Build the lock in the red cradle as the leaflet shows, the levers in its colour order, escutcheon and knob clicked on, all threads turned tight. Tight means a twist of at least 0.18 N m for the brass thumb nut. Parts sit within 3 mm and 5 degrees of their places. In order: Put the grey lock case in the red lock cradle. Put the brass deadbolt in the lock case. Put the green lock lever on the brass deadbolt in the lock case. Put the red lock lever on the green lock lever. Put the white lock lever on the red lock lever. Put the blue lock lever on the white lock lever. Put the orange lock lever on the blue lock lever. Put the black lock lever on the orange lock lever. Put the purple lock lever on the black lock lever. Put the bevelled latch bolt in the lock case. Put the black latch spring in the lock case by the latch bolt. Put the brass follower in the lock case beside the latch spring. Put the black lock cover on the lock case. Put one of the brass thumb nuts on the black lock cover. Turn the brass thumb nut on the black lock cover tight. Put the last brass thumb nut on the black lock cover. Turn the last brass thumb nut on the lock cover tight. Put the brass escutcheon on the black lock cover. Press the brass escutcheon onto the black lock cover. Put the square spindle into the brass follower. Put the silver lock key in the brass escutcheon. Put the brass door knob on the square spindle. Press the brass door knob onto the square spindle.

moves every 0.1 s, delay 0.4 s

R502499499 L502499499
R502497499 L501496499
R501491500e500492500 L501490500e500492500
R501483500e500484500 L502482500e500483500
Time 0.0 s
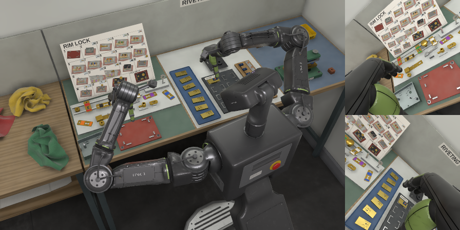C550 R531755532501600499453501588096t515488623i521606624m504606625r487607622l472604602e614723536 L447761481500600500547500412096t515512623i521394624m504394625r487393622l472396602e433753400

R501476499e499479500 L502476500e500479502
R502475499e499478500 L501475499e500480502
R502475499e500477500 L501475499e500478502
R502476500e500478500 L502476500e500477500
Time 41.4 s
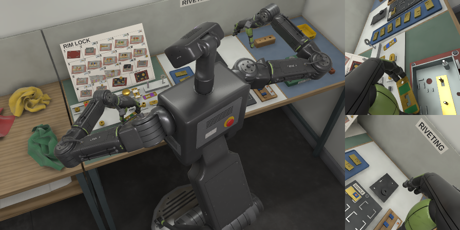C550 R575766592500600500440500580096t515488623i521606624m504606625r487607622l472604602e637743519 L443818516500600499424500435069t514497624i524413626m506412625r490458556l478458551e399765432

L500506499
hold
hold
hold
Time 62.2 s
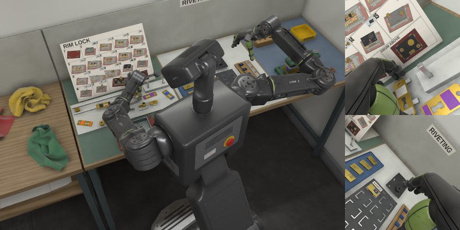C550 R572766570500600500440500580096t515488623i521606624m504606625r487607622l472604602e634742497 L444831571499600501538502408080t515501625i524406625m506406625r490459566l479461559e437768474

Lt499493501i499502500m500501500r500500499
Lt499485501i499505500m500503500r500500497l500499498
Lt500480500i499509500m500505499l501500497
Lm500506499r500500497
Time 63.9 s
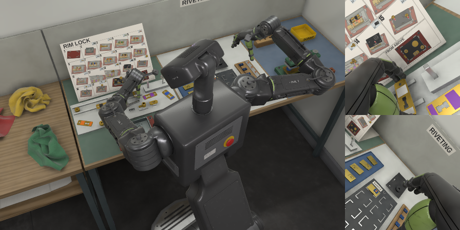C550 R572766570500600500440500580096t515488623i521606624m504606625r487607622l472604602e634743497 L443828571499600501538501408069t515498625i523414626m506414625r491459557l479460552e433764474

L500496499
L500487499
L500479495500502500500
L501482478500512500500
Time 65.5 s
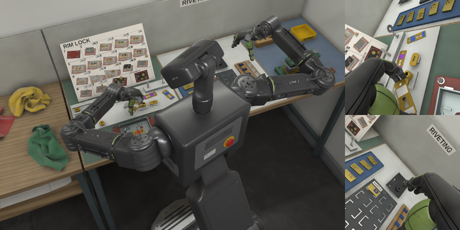C550 R572766570500600500440500580096t515488623i521606624m504606625r487607622l472604602e634743497 L447820533500600501452501412069t516498625i523414626m506414625r490457556l478458551e403758444

L502506464499521500500e496500487
L501508480499512500500
L500509493
L501506498
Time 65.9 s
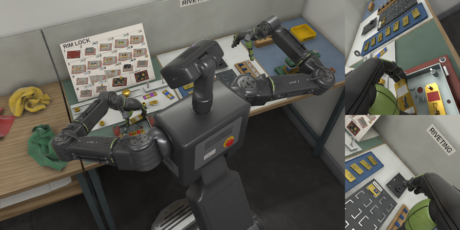C550 R572766570500600500440500580096t515488623i521606624m504606625r487607622l472604602e634743497 L449820510500600500414500448069t516498625i523414626m506414625r490457556l478458551e398759431

hold
L499499499
hold
hold
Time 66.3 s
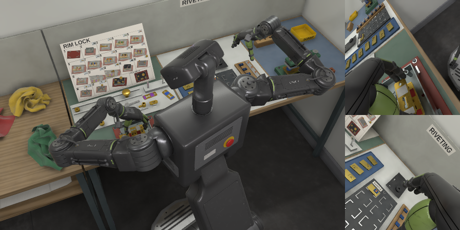C550 R572766570500600500440500580096t515488623i521606624m504606625r487607622l472604602e634743497 L449823503500600500408500462069t516498625i523414626m506414625r490457556l478458551e397759430

hold
L500502500
L500504500
L500505499t502480499i500510499m499508499
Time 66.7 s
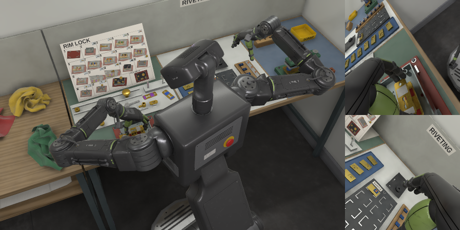C550 R572766570500600500440500580096t515488623i521606624m504606625r487607622l472604602e634743497 L449824503500600499408500461069t516498625i523414626m506414625r490457556l478458551e398759430

L500504499
L500503500
L500501499500500500500
L500501499
L500501499
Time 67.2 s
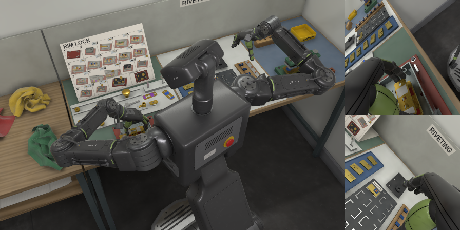C550 R572766570500600500440500580096t515488623i521606624m504606625r487607622l472604602e634743497 L449825504500600499408500461069t516498625i524414626m506414625r490457556l478458551e398760430

L500501499500500499500
L499502498501500498500
hold
L500500499
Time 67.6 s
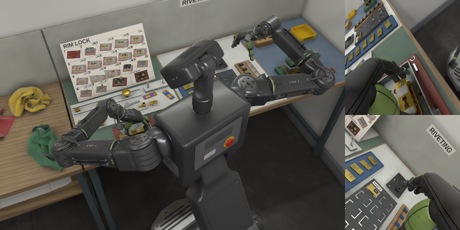C550 R572766570500600500440500580096t515488623i521606624m504606625r487607622l472604602e634743497 L449827504500600499408499461069t517498624i524414625m505414625r490457556l478458551e398761430

Lt500481500
hold
Lt499485500i500507500m500506499
Lt500495500i500502500m500502500
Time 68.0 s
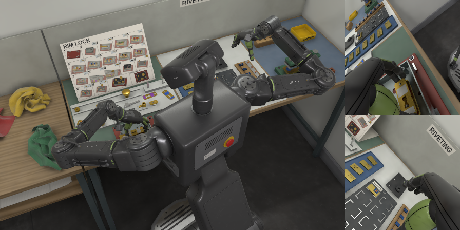C550 R572766570500600500440500580096t515488623i521606624m504606625r487607622l472604602e634743497 L449828504502600500408501461069t517498624i524414625m505414625r490457556l478458551e399762430

Lt500501500i500499500m500499500
Lt500503500i500497500m500497500
Lt500505500i500495500m500495500
Lt499505500i500491500m500493500r500500503l500501504
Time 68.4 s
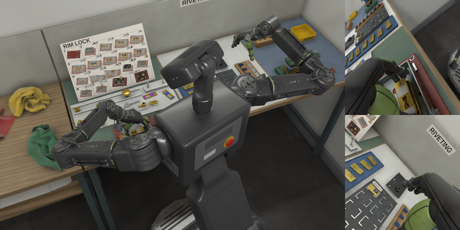C550 R572766570500600500440500580096t515488623i521606624m504606625r487607622l472604602e634743497 L449828504501600500408501461070t517498624i524414625m506414625r490457556l478458551e399762430

Lt498505500i500490500m500495500r500501504l500501503
L500496498t497506499i500490499r500502507l501502506
L500493498m501500500r500501504l500500503
L500489499t497508499i500490499r500499504l500500503
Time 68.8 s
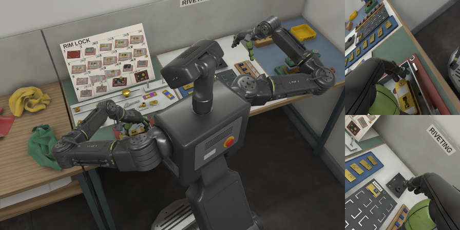C550 R572766570500600500440500580096t515488623i521606624m504606625r487607622l472604602e634743497 L449828504502600500408501461074t518499625i524412626m506409625r490458557l478459551e399762430

L500487499t499499500i500493499r500500502l500500502
L501486499t500496500r500500502
L501487498i501499499
L499492498i500504500r500501501l500500501
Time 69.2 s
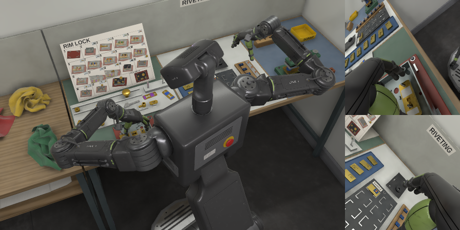C550 R572766570500600500440500580096t515488623i521606624m504606625r487607622l472604602e634743497 L449825504501600500408501461084t515505624i523405625m506406625r490459563l478460557e398761429

Lt500499500i500505501r500501501
Li500504501
L500499499r500500501
Ll501501501
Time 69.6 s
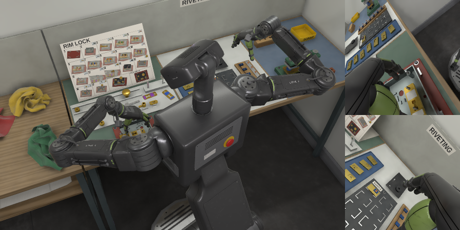C550 R572766570500600500440500580096t515488623i521606624m504606625r487607622l472604602e634743497 L450820504501600500408501461082t515501624i524401625m507406625r490459565l478460558e397759429

Ri499500500m500493500r500499500
Ri497500500m500467494r500480501l501492504
Ri495500500m501444473r501448487l503463506
Ri495500500m502448456r502437457l507439486
Rm502470460r502456447l507444457
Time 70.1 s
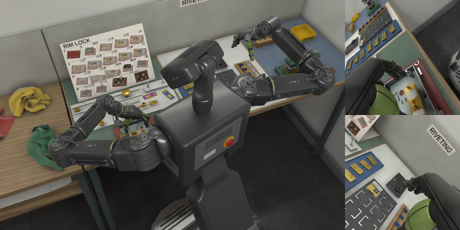C550 R572766570500600500440500580096t515488623i521606624m504605625r487607622l472604602e634743497 L449820504502600500408501461079t515500624i524406626m507406625r490460566l479461560e397759429

Rm501491477r502484459l505472452
Rm501498492r501498486l501496470
Rm500500494r500500498l500501493
Rr500500498l500500498
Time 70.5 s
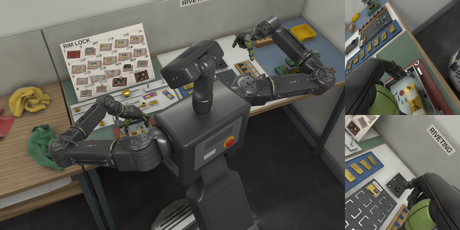C550 R572766570500600500440500580073t515488623i516605624m505548592r489546596l475553601e634743497 L449820504502600500408501461079t515500624i524406626m507406625r490460566l479461560e397759429

R495498498500499500500t500510501i500484501m500500497r500501496 L500494499
R484495498500495500500t500512501i500483498 L500483499
R471494499500491500500t500513501i500485496 L496471495500497500500e493483494
R458496499500487500500t500510497i501486483 L489462487500489500500
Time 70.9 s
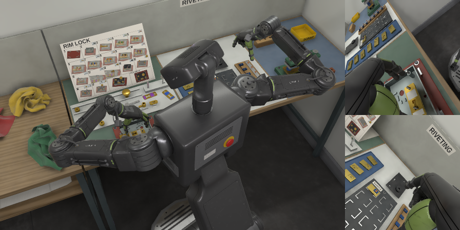C550 R572766570500600500440500580072t515488623i515605624m506544576r490540570l479539562e634743497 L449820504502600500408501461079t515500624i524406626m507406625r490460566l479461560e397759429

R450497499500484500500t500511491i501488485 L481461479500483500500
R447497498501482500500t501513483 L474467470500480500500
R448498498501482500500t500510485 L470474465500479500500
R448499499500481500500t500506495i500498499l500500499 L468479463500478500500
